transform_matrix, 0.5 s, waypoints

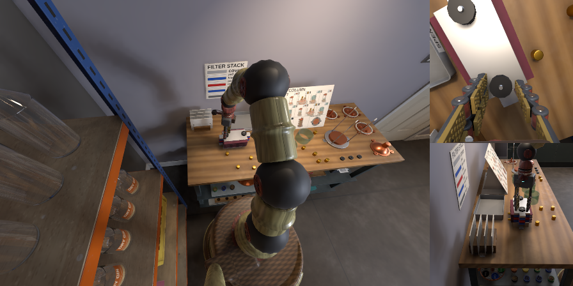R 595 -107 120, -1 0 -100, -81 58 1, 43. Base. Camera 46 166 924, 52 -19 -83, -34 -94 0
matrix: -0.583 -0.812 -0.005 0.595 -0.812 0.583 0.001 -0.107 0.002 0.005 -1.000 0.120; gripper: 0.043
base: 0.000 0.000 0.000

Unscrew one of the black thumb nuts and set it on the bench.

matrix: -0.999 -0.045 -0.009 0.594 -0.045 0.999 -0.001 -0.108 0.009 -0.001 -1.000 0.119
